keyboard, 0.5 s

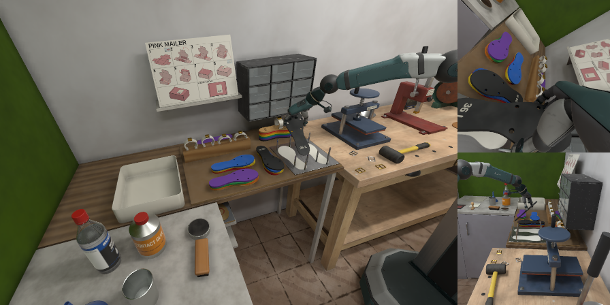R 289 470 957, 4 95 31, -99 0 13, 53, tips 15 0 125, 15 93 126, 6 45 64. Base. Camera 1581, -3 54 84, 100 6 0

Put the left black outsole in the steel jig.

> f57 x15
